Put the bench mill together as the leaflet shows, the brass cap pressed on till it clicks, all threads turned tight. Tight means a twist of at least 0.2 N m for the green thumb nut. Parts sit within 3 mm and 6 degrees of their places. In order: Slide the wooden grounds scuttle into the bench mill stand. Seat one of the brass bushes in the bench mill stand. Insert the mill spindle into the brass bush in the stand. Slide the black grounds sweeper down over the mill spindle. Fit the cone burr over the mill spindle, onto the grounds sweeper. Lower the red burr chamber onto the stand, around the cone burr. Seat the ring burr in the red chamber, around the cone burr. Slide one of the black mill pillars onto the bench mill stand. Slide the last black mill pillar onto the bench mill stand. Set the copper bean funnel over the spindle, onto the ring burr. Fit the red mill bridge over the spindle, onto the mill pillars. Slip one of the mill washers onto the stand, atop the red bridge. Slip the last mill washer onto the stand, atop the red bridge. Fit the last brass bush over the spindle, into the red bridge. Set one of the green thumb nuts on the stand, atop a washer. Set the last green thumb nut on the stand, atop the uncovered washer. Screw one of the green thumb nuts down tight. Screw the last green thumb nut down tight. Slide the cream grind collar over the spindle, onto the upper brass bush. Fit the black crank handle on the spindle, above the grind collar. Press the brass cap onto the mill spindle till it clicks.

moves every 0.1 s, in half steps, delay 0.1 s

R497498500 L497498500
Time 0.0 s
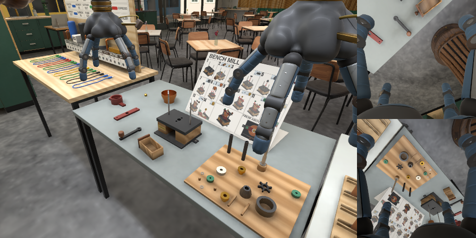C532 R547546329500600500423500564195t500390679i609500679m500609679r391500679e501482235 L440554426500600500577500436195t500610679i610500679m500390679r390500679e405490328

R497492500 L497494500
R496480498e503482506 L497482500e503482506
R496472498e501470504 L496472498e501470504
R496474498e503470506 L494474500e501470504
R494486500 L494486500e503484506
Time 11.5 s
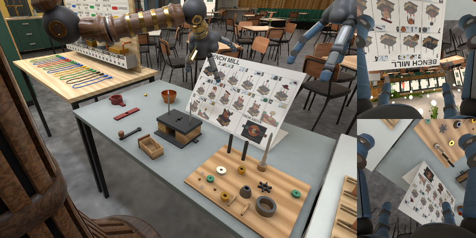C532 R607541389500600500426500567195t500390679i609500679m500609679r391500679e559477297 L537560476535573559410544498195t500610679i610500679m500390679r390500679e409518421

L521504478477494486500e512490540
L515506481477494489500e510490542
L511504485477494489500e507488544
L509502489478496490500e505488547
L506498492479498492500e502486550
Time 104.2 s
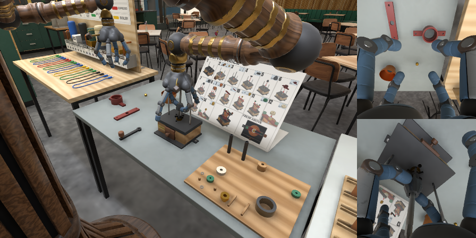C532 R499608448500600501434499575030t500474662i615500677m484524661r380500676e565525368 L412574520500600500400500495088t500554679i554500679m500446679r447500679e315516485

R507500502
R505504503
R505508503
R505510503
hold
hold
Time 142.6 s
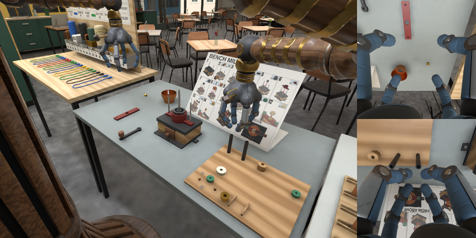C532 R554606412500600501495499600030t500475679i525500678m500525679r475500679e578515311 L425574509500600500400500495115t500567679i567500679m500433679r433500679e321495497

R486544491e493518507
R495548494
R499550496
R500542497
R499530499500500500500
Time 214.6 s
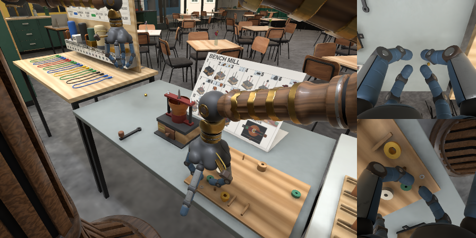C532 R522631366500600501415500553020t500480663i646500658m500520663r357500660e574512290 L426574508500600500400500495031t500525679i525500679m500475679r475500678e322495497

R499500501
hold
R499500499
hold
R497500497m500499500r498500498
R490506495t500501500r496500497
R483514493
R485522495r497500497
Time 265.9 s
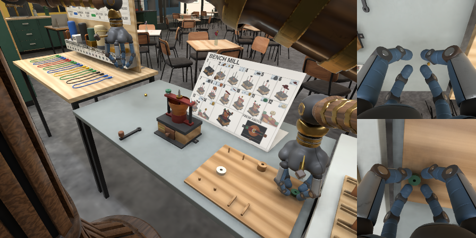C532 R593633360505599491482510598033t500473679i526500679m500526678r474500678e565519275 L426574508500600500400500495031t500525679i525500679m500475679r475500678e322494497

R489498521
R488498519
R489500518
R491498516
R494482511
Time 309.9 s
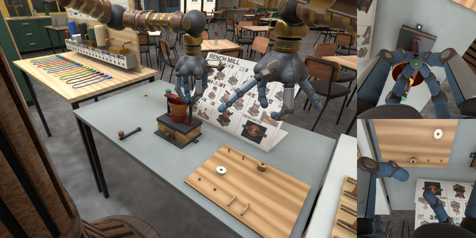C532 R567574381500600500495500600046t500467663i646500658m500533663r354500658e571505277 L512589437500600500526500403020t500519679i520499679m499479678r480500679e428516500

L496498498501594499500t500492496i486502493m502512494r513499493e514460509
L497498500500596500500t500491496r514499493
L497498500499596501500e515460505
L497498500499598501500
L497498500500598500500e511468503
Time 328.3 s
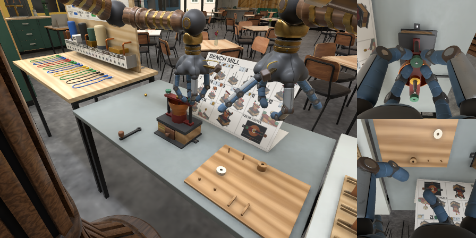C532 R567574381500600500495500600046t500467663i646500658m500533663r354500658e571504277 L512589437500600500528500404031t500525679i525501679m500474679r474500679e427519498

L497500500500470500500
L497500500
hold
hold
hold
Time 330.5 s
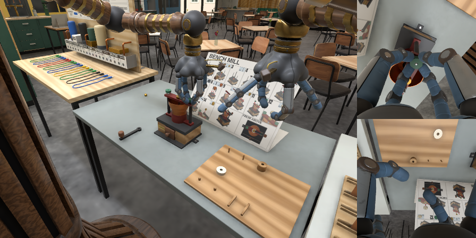C532 R567574381500600500495500600046t500467663i646500658m500533663r354500658e571504277 L512589437500600500545500411019t500519679i520500678m499480679r481500678e427520498

L496498498500522500500
L496498498500540500500m502524485
L496498498500560500500e509470510
L497498500500580500500
L497498500500592500500i477503486r524498485e512458511
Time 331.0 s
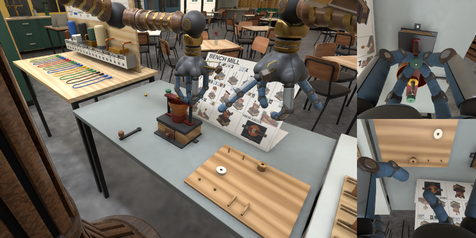C532 R567574381500600500495500600046t500467663i646500658m500533663r354500658e571504277 L512590437500600501501501400019t500519678i520498678m498480678r481501678e429515500

L497498500499596499500
L497498500499598499500e512460508
L497498500500598500500m504524486r524497486
L499498499500596500500e514466504
L499496499500596500500
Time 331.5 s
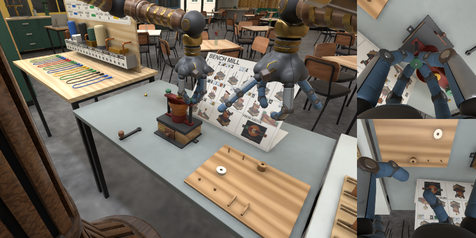C532 R567574381500600500495500600046t500467663i646500658m500533663r354500658e571504277 L512590437500600500420500439019t500519678i519499678m499480678r481501678e431504502

L497498500500596500500e513466502
L497498497500596500500
L497498500500598500500i478504486r524497485e514466501
L498498504500598500500i483504489r527496484
L499498501500598500500
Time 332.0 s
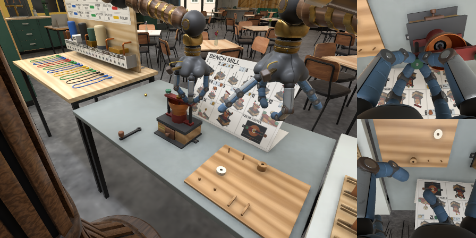C532 R567574381500600500495500600046t500467663i646500658m500533663r354500658e571504277 L512589437500600500404500527019t500519679i517501677m501481678r479500679e434495503

L499498501500598500500i482501489m501524485r527497483e510474499
L499498501500598500500i481500489m499524486r527498484
L499498499500596500500e511474498
L499498499500596500500
L499498499500596500500i481499489m498524486r526499484e513472496
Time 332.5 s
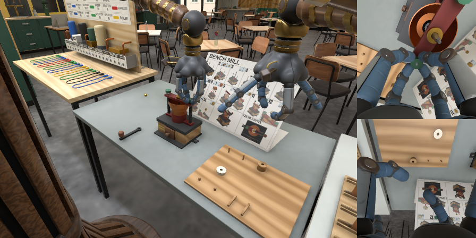C532 R567574381500600500495500600046t500467663i646500658m500533663r354500658e571504277 L511589437500600501464499593019t500519679i518501677m501481678r480499679e437488503

L499498499499598499500
L499498499499598499500
L499498499500596500500e512480495
L499498499500596500500
L499498496500598500500e512480495
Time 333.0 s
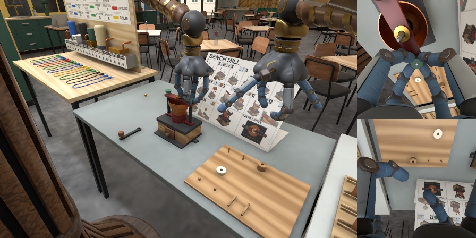C532 R567574381500600500495500600046t500467663i646500658m500533663r354500658e571504277 L512589438500600500552500585019t500519678i518499677m499481679r480502679e439481502

L499498496500578500500t499483490i481503489m500524485r526495484
L497498497500540500500
L497498497499512499500t499483490i481506489m502524485r526493484
hold
Lt499483490i481507489m504524485r526491484
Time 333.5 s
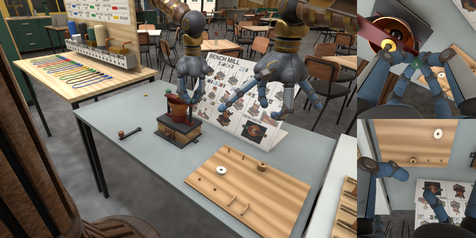C532 R567574381500600500495500600046t500467663i646500658m500533663r354500658e571505277 L512589438500600500579500561019t500519678i518497677m497481678r480503679e440479502

L499498496500518500500
L499498496500554500500e509490495
L497498497500582500500t499483490i481507489r526490483
L497498497499594499500e509484495
L496498496499592499500
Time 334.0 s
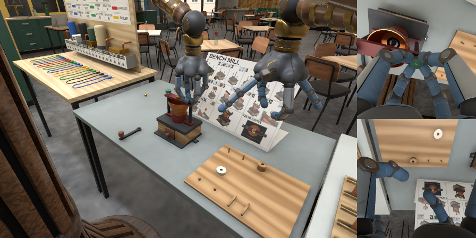C532 R567574381500600500495500600046t500467663i646500658m500533663r354500658e571504277 L512589438500600500599500512019t500519678i519498677m498480678r480501678e441476501

L497498497500562500500t499483490i481508489r525491484
L496498498500526500500t499483490i481511489m505525485
Lt499483490m506525485r525489484
Lt499483490i481512489m507525485
Lt499486492i483509491m504521488r523491487
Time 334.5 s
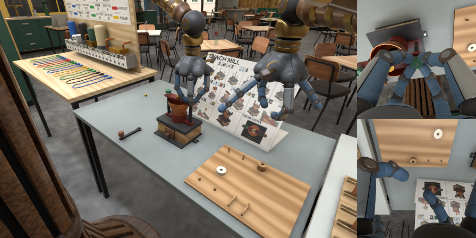C532 R567574381500600500495500600046t500467663i646500658m500533663r354500658e571504277 L512589438500600500599500485019t500519678i519497677m496480679r480502678e442475501

Lt499494497i493504497m503509496r510496496
Lt500501500i501500500m499500500r499500500
Lt500501500m500499500
Lt500502499i501500499m499498499r498500499
Lt500502499i502500499m500498499r498500499
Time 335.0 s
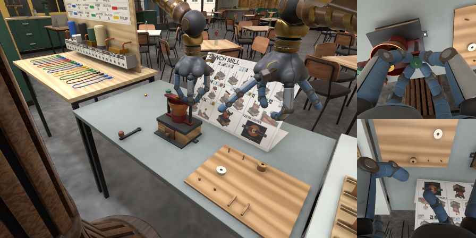C532 R567574381500600500495500600046t500467663i646500658m500533663r354500658e571504277 L512589437500600500599500484024t500521679i521496678m497478679r479502679e442475501

Lt500503500i503500500m500497500r497500500
Lt500502500
hold
L497498500500494500500t500501500i501502500m501499500r499499500
L497496500500486500500i501503501m502499500r499498500
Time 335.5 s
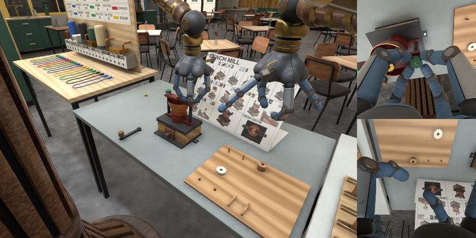C532 R567574381500600500495500600046t500467663i646500658m500533663r354500658e571504277 L512589437500600500599500486029t500524678i524497678m497476679r476502679e442475501

L497496500500466500500m503499500
L497498500500446500500i501502501e499508501
L497500500500428500500t500501500
L497498500500414500500e499514501
L496498498500406500500
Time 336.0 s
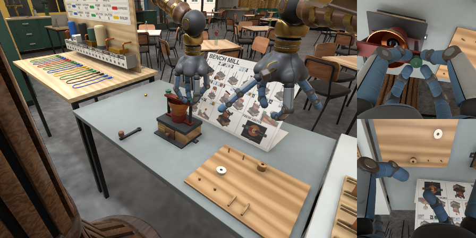C532 R567574381500600500495500600046t500467663i646500658m500533663r354500658e571505277 L512589437500600500591500540031t500525678i525500679m500475679r475500679e441477501

L497498500501404499500
L497498500501404499500e494520503
L496500498500404500500
L496500498499404499500e497518500
L497500500500406500500
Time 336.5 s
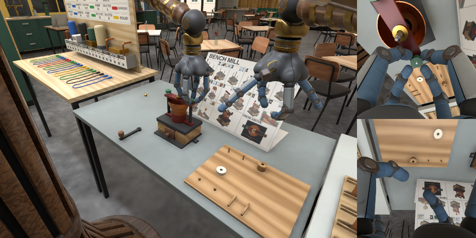C532 R567574381500600500494500600046t500467663i646500658m500533663r354500658e571504277 L512589437500600500523500597031t500525678i525500679m500475679r475500679e438483502

L499498501500406500500
L497500500500406500500e493528501
L497500500500426500500
L496500498500454500500
L497500500501478499500
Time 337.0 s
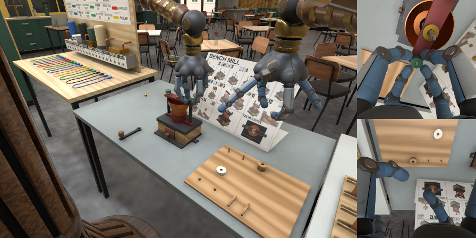C532 R567574381500600500495500600046t500467663i646500658m500533663r354500658e571504277 L512589437500600500452500588031t500525678i525500679m500475679r475500679e437488503

L497500500501492499500
Le506494497
hold
hold
Lt500499500i499500500m500502500r501500500
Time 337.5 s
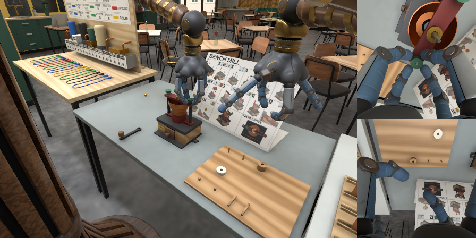C532 R567574381500600500495500600046t500467663i646500658m500533663r354500658e571504277 L512589437500600501449499586031t500525678i525500679m500475679r475500679e437488503

L497498500t500496500i495500500m500505500r504500500
hold
Lt500496500i495500500m500505500r505500500
Lt500501500i499500499m500501499r501500499
Lt500495497i491500495m500509495r508500495
Lt500489494i482500490m500518490r517500490
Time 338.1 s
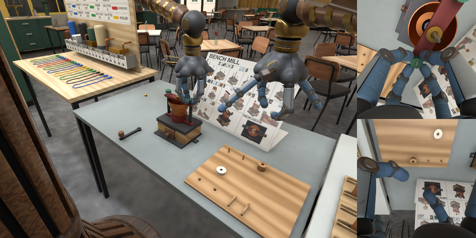C532 R567574381500600500495500600046t500467663i646500658m500533663r354500658e571504277 L512589437500600501449499586024t500522678i521500679m500479679r478500679e437488503

Lt500483490i475500485m500525485r525500485
Lt500484491m501523486r524499486
L497496500500506500500r523499487
L497496500500512500500i478501487
L497496500500528500500
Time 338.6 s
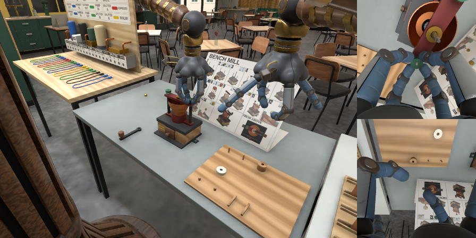C532 R567574381500600500495500600046t500467663i646500658m500533663r354500658e571504277 L512590437500600501452499588021t500521677i519499678m499480678r479501678e437488503

L497496500500546500500
L497496500500562500500e504488499
L497496500500574500500t500485492i478504487m504523487r523496487e509480498
L497496500500580500500i477507486r523494487
L497496500500578500500i477509486m507522487r522492487e509480498
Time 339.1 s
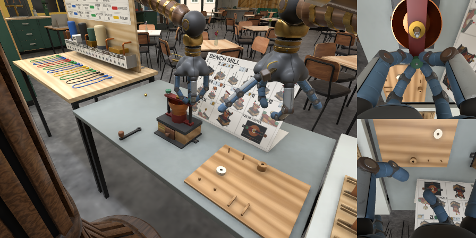C532 R567574381500600500495500600046t500467663i646500658m500533663r354500658e571504277 L512590437500600501510499599019t500520677i519495678m495482678r481505677e438484502

L497496500500552500500i478510486m509521487r521491487
L496496498500520500500i478511487m511521487r520489488
L497496497499506499500i479513487m513521487r520487488
hold
Li479514487m514521487r520486488
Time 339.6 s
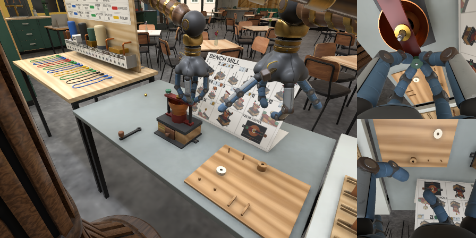C532 R567574381500600500495500600046t500467663i646500658m500533663r354500658e571505277 L512590437500600500533500595019t500520678i518495677m494482677r481505677e439482502

L497496497500504500500i479515487m515521487r520485488
L497496500500528500500t499485491i478516486
L497498500500560500500
L497498500500578500500t499485491i477516485m514521487r520485487e506488497
L496498501500578500500
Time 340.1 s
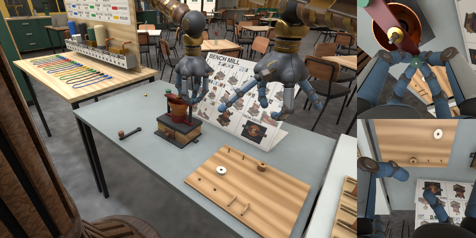C532 R567574381500600500495500600046t500467663i646500658m500533663r354500658e571505277 L512589437500600500564500577018t500522678i520495678m496484677r484495676e440481502

L497498505501554499500t499484491i476518485m515517489r515497491
Lt499482490m505515491r506508498e507490496
L504498502500506500500t500479488i479512486m499514492r501514502
Li479503487m492507497r498518503
Li479502487m491506497r499520503
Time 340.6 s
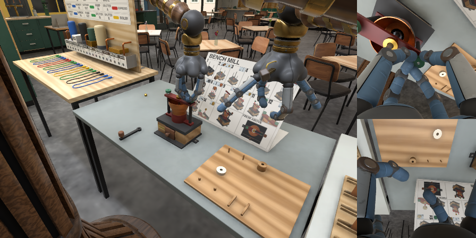C532 R567574381500600500494500600046t500467663i646500658m500533663r354500658e571505277 L511589438499600500580500559013t500522678i517505677m511489673r493485670e440478502

Lt500483490i482501489m493506497r499513502
Lt500493497i493501496m497503499r500507501
L504502496t500501500i501501500m501500500r500500499
Li502501500m501499500r499500500
Lt500502500i501501500m500499500r497500501
Lt500502499i500501499m498499499
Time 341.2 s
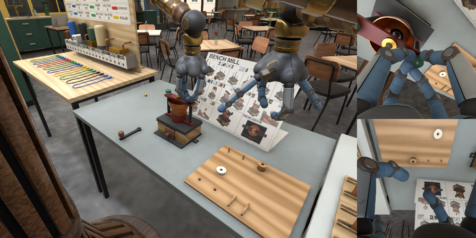C532 R567574381500600500495500600046t500467663i646500658m500533663r354500658e571505277 L511589437499600501581500559017t500524679i521504678m513487674r493484669e441478501

Lt500502500r496501502
Lt500501500r496501502
Lt500499500i498502498m496500500r496502502
L500500500499492499500m496500500r496502502
L500498500499484499500i497502498m496500500r497502502
L500498500500466500500m496501500
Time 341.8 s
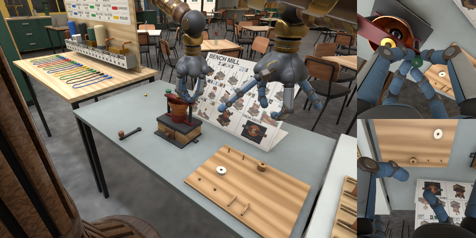C532 R567574381500600500495500600046t500467663i646500658m500533663r354500658e571505277 L512589437500600500578500562020t500524678i522505677m512485674r489484670e440479502

L499498499500446500500m496502500e500510500
L499498499501426499500
L499500499501412499500i497500499m495502499r500501500e497514503
Re501502504 L499500499499404499500i498499499
L499500501499404499500m496502499r501500499
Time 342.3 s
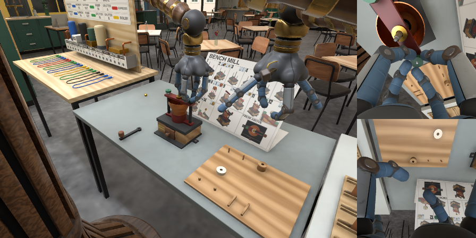C532 R567574381500600500495500600046t500467663i646500658m500533663r354500658e571506277 L511589437500600500528500596020t500524678i520507676m510485674r488485671e439481502

L500500503500404500500m497502499
L499502501500402500500i497498499m498502499
L500500503501402499500e496522501
L499502501500404500500i499498500m497501501
L499500501500404500500
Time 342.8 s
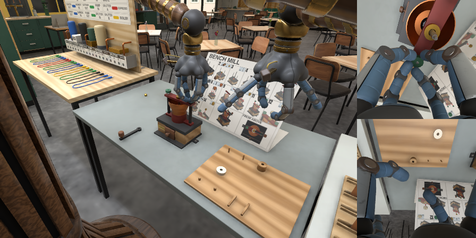C532 R567574381500600500495500600046t500467663i646500658m500533663r354500658e571506277 L512589437500600500441500581018t500524678i520506676m510487673r489485670e437487503

L497500503500402500500i499498500e494526500
L496502504500404500500
L498502504501404499500i501500500m497499501e496526498
L497502503500402500500i501501500e496524498
L496502504500402500500m498499501r500500501
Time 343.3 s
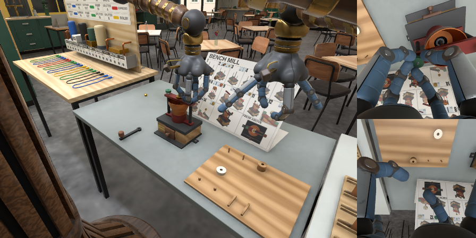C532 R567574381500600500495500600046t500467663i646500658m500533663r354500658e571506277 L512589437501600500400501504017t500524678i519504676m510487673r490484670e435494503

L496502504500404500500m498499501e493530498
L494500503500404500500
L494502503501402501500m496498501e495530497
L493502501501402501500r500501500
L494502500500404500500m497499500r498502501e493532495
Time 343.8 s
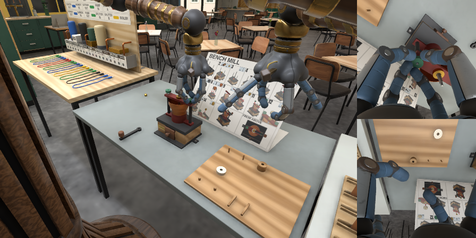C532 R567574381500600500495500600046t500467663i646500658m500533663r354500658e571505277 L512589437500600500435500424019t500524678i520505676m511486674r491483670e433502503

L493502501500408500500r498503501
L493502501500430500500
L494504500500456500500e497516497
L493504498500478500500
Lr498503502
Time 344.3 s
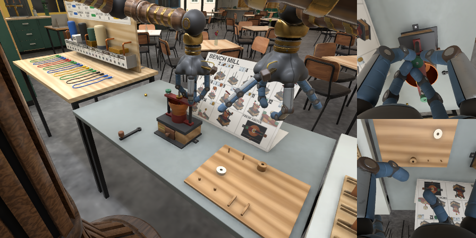C532 R567574381500600500495500600046t500467663i646500658m500533663r354500658e571505277 L512589438500600500492500400020t500524678i520505676m510485674r491484669e431507502

Lm498501500
Lr497504503
Lt500502500i502500500m498499500r494504503
Lt500506501i508497502m493488503r481510508
Li509496502m489483505r475511510
Li508496502m488482505r472519511
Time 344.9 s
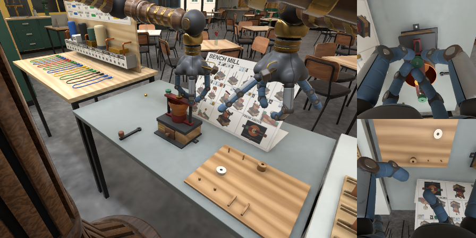C532 R567574381500600500495500600046t500467663i646500658m500533663r354500658e571505277 L512589437500600500493500400033t500529679i526503678m504476676r477491675e431507502

Lt500502500m493490503r484513505
Lm499498501r498505501
Li501499500m502502500r505499499
Lr507497499
hold
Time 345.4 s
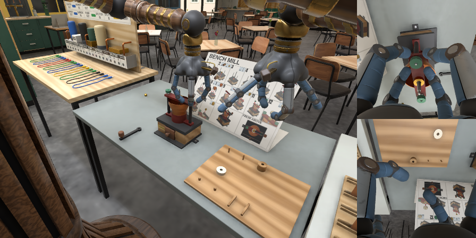C532 R567574381500600500495500600046t500467663i646500658m500533663r354500658e571505277 L512589437500600500494500400043t500531679i530501679m500468679r467501679e431507502

hold
Lt500495500i495500500m500505500
hold
Lt500495500m500505500
Lt500495500i495500500m500505500
Lt500495500i495500500m500505500
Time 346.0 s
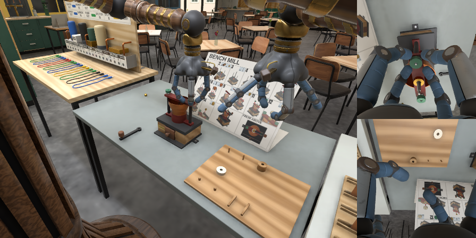C532 R567574381500600500495500600046t500467663i646500658m500533663r354500658e571505277 L512589437500600500494500400031t500525679i525500679m500474679r468501680e431507502

Lt500495500i495500500m500505500
Lt500495500i495500500m500506500
Lt500495500i495500500m500506500
Lt500499499i498500499m500502499r504499499
Lt500493496i489499494m500511494r512500495
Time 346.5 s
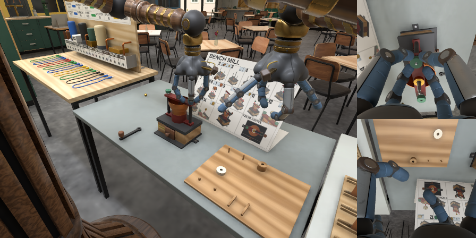C532 R567574381500600500495500600046t500467663i646500658m500533663r354500658e571505277 L512589437500600500494500400022t500520680i521501680m499479680r469500679e431507502

Lt500486491i481499488m501520487r520500490
Lt500487493i483499490m501518489r516500492
L496498498500504500500t500487492i482500489m501520488r511500494
L496498498500508500500t500489493i485500491m501517490r508500496
L496498501500522500500t500488494i484500491m502518490r509500496
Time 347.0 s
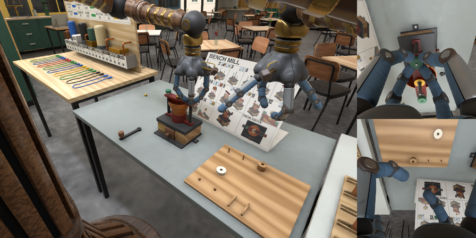C532 R567574381500600500495500600046t500467663i646500658m500533663r354500658e571505277 L512590437500600500491500400019t500519678i519500678m499480678r479500675e431507502

L494496500500540500500t500487492i482500489m502521488r511500494
L494496500500556500500t500485492i479501488m503523487r513499493e510476502
L494498500500572500500t500484491i478503487m505524486r515497492
L494496500500580500500m508524486
L496496501500582500500i480506488m509524486r515494492e511472501
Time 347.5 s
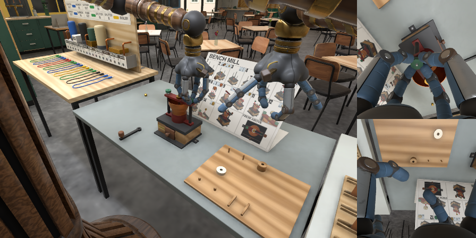C532 R567574381500600500495500600046t500467663i646500658m500533663r354500658e571506277 L512590437500600500440500420019t500519678i518496677m494480678r479504675e432502503

L496498501500564500500i480508488m511524486r516493491
L497496503500532500500i479511487m514524485r514491491
L497496500i478513487m516523486r513488492
Li477515486r512487493
Lt499484491m517523486r512486493
